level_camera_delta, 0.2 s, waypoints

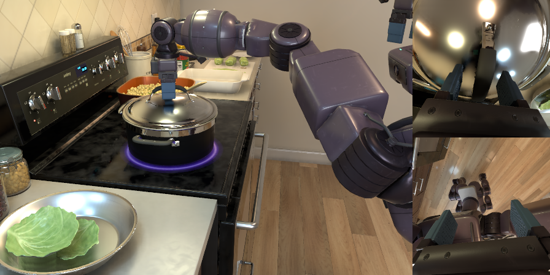R 540 169 1076, 0 100 0, 83 0 56, 94. L -109 340 1117, 1 100 -1, 9 -1 -100, 60. Camera 520, 0 40 92, 100 -1 0

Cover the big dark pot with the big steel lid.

R500500500 L500498500500500500500
